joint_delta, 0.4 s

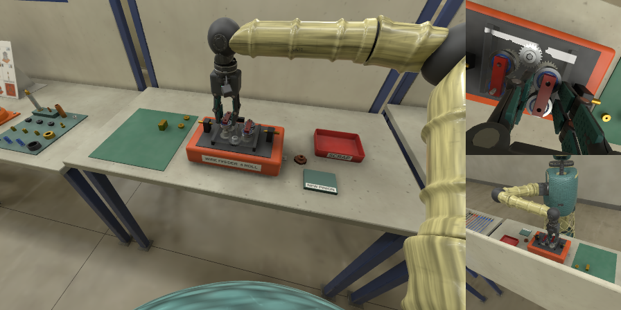R joints 113 35 78 104 108 87 -92, 706 -67 149, 0 0 -100, 36 93 0, 39. Torso joints 498. Base. Head -7 44. Camera 132 -11 531, 71 -9 -70, -13 -99 0

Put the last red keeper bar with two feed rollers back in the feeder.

R495500496503494493502491 B500500500
